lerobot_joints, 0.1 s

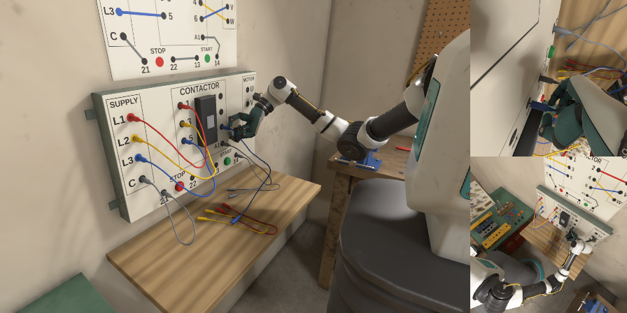R joints 30 35 94 76 -87 141, 584 -277 274, 58 82 -2, -5 1 -100, 6, tips 17 32 106, 18 62 108, 6 43 73, -10 40 64, -22 40 56. Torso joints 448. Base. Camera 132 446 549, 46 -79 -41, -87 -50 -2
{"j1.pos": 30.2, "j2.pos": 35.3, "j3.pos": 93.9, "j4.pos": 76.1, "j5.pos": -87.3, "j6.pos": 140.7, "grip.pos": 6, "thumb_x.pos": 17.3, "thumb_y.pos": 32.0, "thumb_z.pos": 105.9, "index_x.pos": 17.9, "index_y.pos": 62.4, "index_z.pos": 107.6, "middle_x.pos": 6.3, "middle_y.pos": 43.4, "middle_z.pos": 72.5, "ring_x.pos": -10.0, "ring_y.pos": 40.0, "ring_z.pos": 64.0, "little_x.pos": -21.8, "little_y.pos": 39.7, "little_z.pos": 55.8, "t1.pos": 448.0, "forward.pos": 0.0, "left.pos": 0.0, "turn_left.pos": 0.0}

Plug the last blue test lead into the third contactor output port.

{"j1.pos": 30.3, "j2.pos": 35.3, "j3.pos": 93.9, "j4.pos": 76.1, "j5.pos": -87.3, "j6.pos": 140.6, "grip.pos": 0, "thumb_x.pos": 17.1, "thumb_y.pos": 36.0, "thumb_z.pos": 106.0, "index_x.pos": 17.9, "index_y.pos": 57.5, "index_z.pos": 107.7, "middle_x.pos": 6.3, "middle_y.pos": 43.2, "middle_z.pos": 73.9, "ring_x.pos": -10.1, "ring_y.pos": 40.1, "ring_z.pos": 65.5, "little_x.pos": -21.6, "little_y.pos": 38.8, "little_z.pos": 59.4, "t1.pos": 448.0, "forward.pos": 0.0, "left.pos": 0.0, "turn_left.pos": 0.0}
